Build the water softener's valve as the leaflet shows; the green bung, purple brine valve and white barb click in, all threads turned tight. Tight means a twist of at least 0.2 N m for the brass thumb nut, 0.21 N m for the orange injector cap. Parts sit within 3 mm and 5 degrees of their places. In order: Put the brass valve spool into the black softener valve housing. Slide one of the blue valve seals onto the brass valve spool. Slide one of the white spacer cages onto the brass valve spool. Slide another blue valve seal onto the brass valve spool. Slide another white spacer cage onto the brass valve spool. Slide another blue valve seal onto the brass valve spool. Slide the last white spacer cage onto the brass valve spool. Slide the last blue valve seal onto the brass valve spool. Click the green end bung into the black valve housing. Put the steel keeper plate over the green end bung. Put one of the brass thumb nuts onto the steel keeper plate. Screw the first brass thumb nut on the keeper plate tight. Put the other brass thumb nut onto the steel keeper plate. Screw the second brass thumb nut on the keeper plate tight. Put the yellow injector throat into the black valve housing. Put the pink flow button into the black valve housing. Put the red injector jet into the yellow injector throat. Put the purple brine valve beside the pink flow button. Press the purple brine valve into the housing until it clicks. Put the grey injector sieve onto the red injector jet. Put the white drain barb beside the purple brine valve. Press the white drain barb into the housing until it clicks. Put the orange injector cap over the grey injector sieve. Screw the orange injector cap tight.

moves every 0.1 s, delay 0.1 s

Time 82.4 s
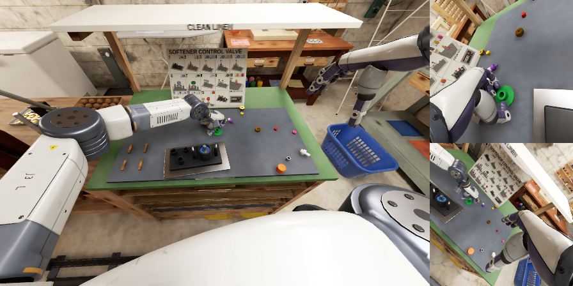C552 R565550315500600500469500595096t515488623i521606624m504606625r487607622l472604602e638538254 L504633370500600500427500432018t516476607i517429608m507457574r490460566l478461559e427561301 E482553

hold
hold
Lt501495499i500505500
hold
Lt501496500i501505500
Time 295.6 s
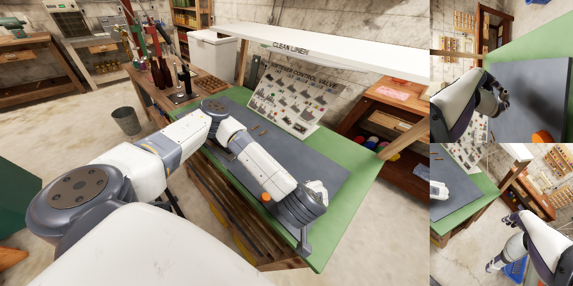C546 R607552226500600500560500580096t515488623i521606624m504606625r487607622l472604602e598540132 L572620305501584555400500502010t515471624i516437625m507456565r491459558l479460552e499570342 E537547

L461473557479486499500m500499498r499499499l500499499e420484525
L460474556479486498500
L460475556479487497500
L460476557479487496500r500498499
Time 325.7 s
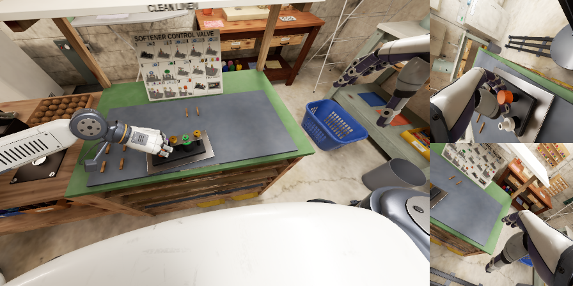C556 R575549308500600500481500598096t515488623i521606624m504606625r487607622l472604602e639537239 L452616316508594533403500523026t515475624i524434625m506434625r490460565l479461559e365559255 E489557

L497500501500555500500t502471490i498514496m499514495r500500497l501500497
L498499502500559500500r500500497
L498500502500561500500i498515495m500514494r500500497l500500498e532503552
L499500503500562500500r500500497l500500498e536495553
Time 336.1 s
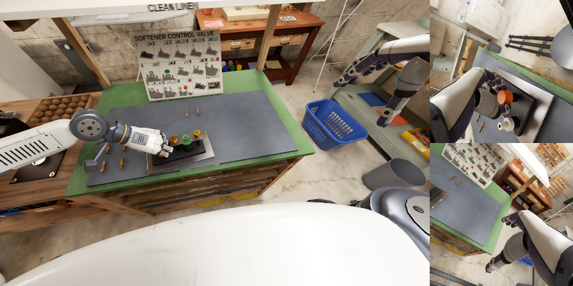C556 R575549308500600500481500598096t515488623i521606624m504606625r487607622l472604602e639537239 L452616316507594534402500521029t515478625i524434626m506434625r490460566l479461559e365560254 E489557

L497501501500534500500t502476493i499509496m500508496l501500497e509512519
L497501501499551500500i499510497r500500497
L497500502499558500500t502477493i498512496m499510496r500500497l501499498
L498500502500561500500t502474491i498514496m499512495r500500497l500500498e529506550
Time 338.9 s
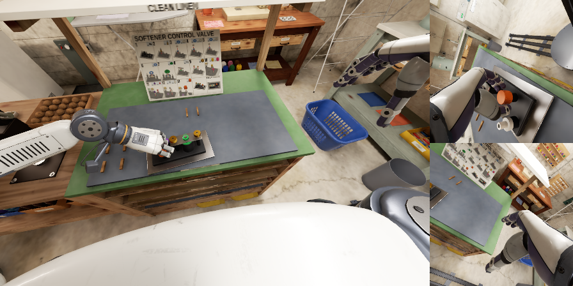C556 R575549308500600500481500598096t515488623i521606624m504606625r487607622l472604602e639537239 L452616316506594533402500518038t515480624i524427625m506427626r490460566l478460558e365561254 E489557

Lt500495500i500505500m500506500l501501501
hold
L500500500500501500500i500505500m500506500
Lt500501500i500505500m500505500
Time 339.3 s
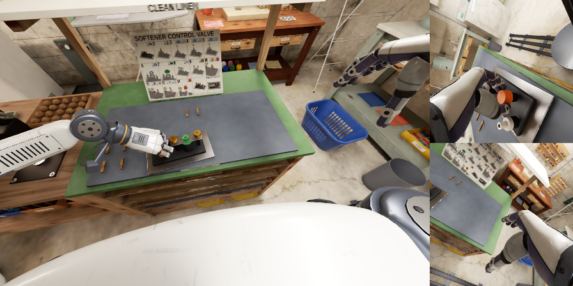C556 R575549308500600500481500598096t515488623i521606624m504606625r487607622l472604602e640537239 L452616316506594534402500518031t515477624i524431625m506431626r490460566l479461559e365561254 E489557

L500500500500502500500t500499500i499500500m500501499
L500500500500502500500t501486497i499505499m500506498r500500498l500500499
L499500500500507500500t502474492i498510497m499510495r500500497l500500497
L498501500500526500500t503469489i498514495m499514494
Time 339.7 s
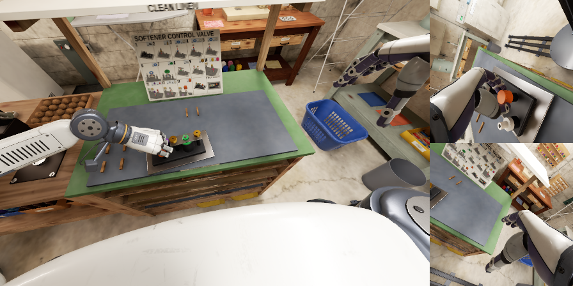C556 R575549308500600500481500598096t515488623i521606624m504606625r487607622l472604602e639537239 L452616316507594533402500521026t515475624i523434625m507434625r490460565l479461559e366561254 E489557

L498500501500545500500t503471490m499514494r500500497l501500497
L498500501499557499500t502471490i498515495m500516494r500500497
L498500502499560499500l501499498
L498500502500561500500m500515494r500500497l500500498
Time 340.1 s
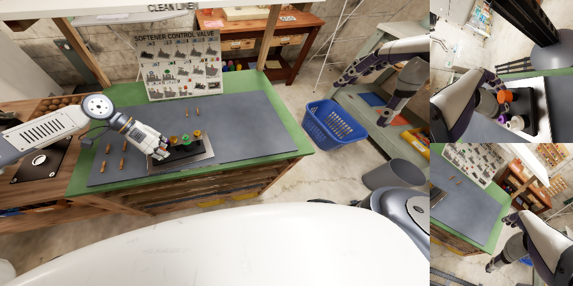C556 R575549308500600500481500598096t515488623i521606624m504606625r487607622l472604602e640537239 L451616316525594523431500573024t516474624i523434625m506435625r490460562l479461555e370564263 E489557

L499500503500562500500t502470489i499514496l500500498e536497552
L499500503500561501500
L500500503500558501500r500499498l500499498e538488544
L500500502500538501500t502471490i498513496m499514494r500499498
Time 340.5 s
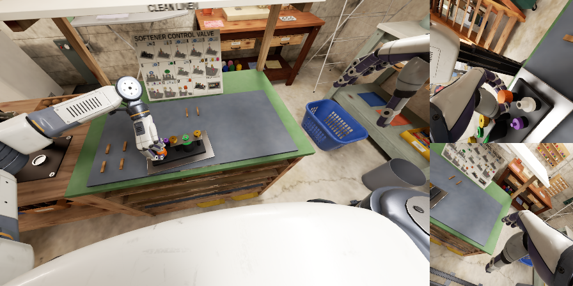C556 R575549308500600500481500598096t515488623i521606624m504606625r487607622l472604602e640537239 L451616317535594498507500600024t516474624i524435625m506435625r490460559l479460553e383565283 E489557

L500500501500517501500t501472490i498512496m499513494
Lt501474491r500499499l500499499
Lt500475492m500512495
Li498511497r500499499
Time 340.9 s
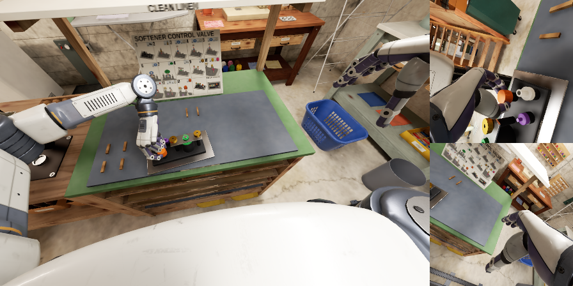C556 R575549308500600500481500598096t515488623i521606624m504606625r487607622l472604602e640537239 L451617317533594489531500595024t516474624i524435625m506435625r490459557l478459551e390563290 E489557

L500500499500497501500t500487497i499506499m500506498
L499500499500493501500t501500500i501500500m499500500r500501500
L499500498500480500500t500502500i500498500m500498500e487499488
L500500497500461500500t500503500i500496500m500496500
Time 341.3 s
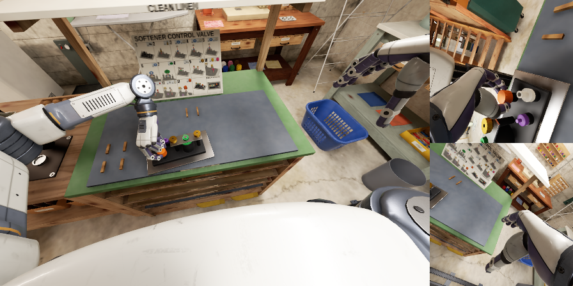C556 R575549308500600500481500598096t515488623i521606624m504606625r487607622l472604602e639537239 L451616317533594490527500596026t516475624i524434625m506434626r490459557l478458551e389563289 E489557

L500500496500447500500t500505500i499493500m500493500r500500502l500501502
L501500496500442500500r500500504l501502503e463501454
L502500496501440500500t500502500i500497500m500497500r500501504l501502505e465496451
L502500497500440500500r500500506l500501503e468494449
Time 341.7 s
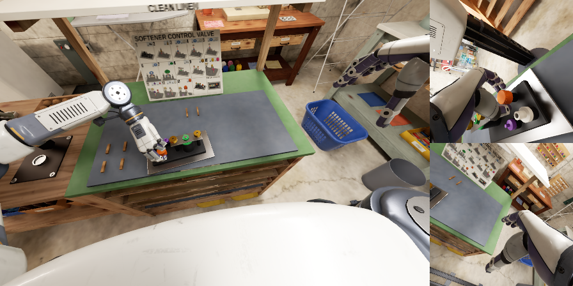C556 R575549308500600500481500598096t515488623i521606624m504606625r487607622l472604602e640537239 L451617316530594515457500590038t515480624i523427625m506427626r491460560l479460553e378563276 E489557

L503500498500442500500t500499500l500500502
L503499499501445500500l500500502
L503499499501453499500r499500502
L502499499501472498500l500500502
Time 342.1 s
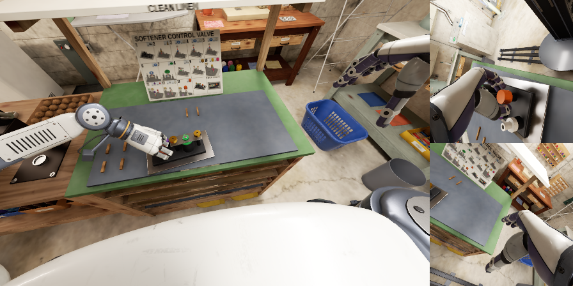C556 R575549308500600500481500598096t515488623i521606624m504606625r487607622l472604602e640537239 L451617316513594530409499542038t515480624i524427625m506427626r491460565l479461556e367561259 E489557

Ll500500502
hold
hold
Lt500498500i500502500m501503500
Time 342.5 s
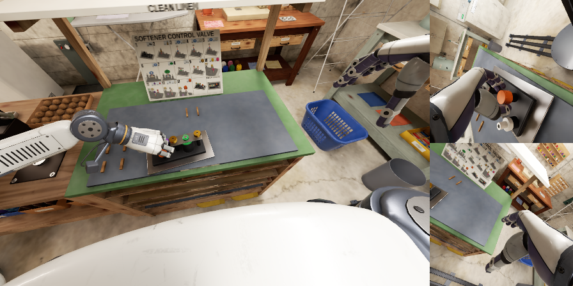C556 R575549308500600500481500598096t515488623i521606624m504606625r487607622l472604602e639537239 L452617316507594533402500519037t515480624i524427625m506427626r490460566l478461559e365560254 E489557

Lt500495500i500505500m501506500
L500500500500501500500i500505500
Lt500495500i500505500m500506499
L501500501500502500500t500501500i500505500
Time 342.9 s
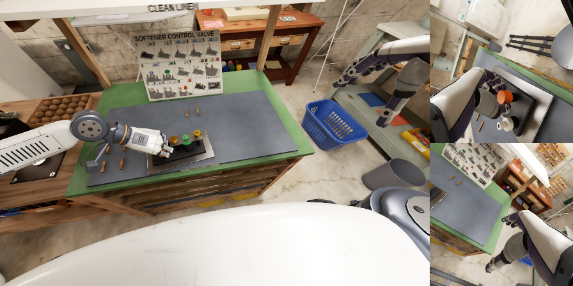C556 R575549308500600500481500598096t515488623i521606624m504606625r487607622l472604602e640537239 L452617316507594533402500519029t515476625i524432625m507432626r490460566l478461559e365560254 E489557

L500500501500506500500t500489498i499504499m499506498r500500499
L499500501500523501500t501477493i499509497m499510496r500500497l501500498
L497500501500541500500t503467488i498512495m499514494
L497500502500554500500t502470489i498513496r500500497l501499497
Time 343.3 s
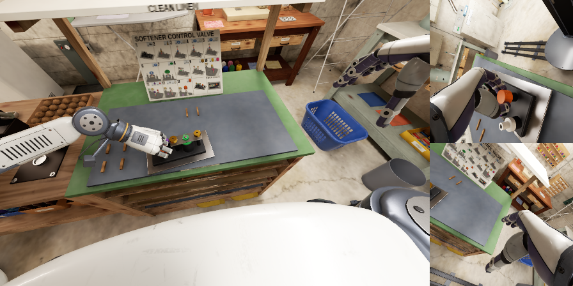C556 R575549308500600500481500598096t515488623i521606624m504606625r487607622l472604602e640537239 L451617317512594532408499538025t516474624i524434625m506435625r490460564l479461558e366561256 E489557

L498500502500559499500t502470489i498515496m500516494r500500497
L498499502500562500500l501500498
L499500502499562500500t501471489m500516493r500500497l500500498e536499553
L499500503499562501500t501472490i498513496m499514494l500500498
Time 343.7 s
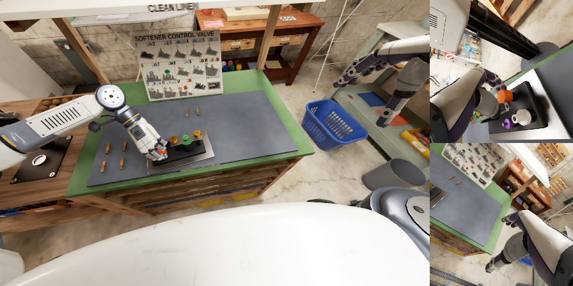C556 R575549308500600500481500598096t515488623i521606624m504606625r487607622l472604602e640537239 L451617317533594513463500593024t516473624i524435625m506435626r490460561l479460555e375565272 E489557

L499500503500560501500t500475491i498511496m499512494r500499497l500500498e539492545
L500500502500543501500t500477493i499510497m500511495r500499497l500499498
L500499501500521501500t499479494l500499498
Lt499478493r500499498
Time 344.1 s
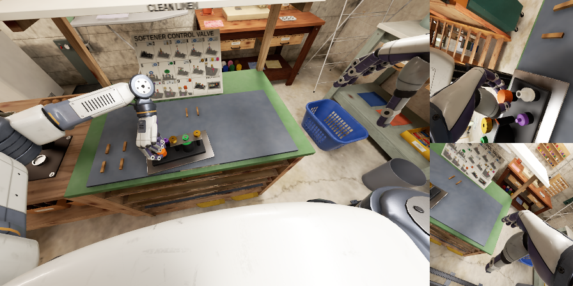C556 R575549308500600500481500598096t515488623i521606624m504606625r487607622l472604602e639537239 L451617317533594490530500595024t516474624i524434625m506435625r490459558l478459552e388563288 E489557

Lt499478493r500499499l500499499
Lr500498499
L500499499500498501500t500486497i499506499m500507498r500499500
L500499499500494500500t500498500i500501500m500501500r500501500l500501500
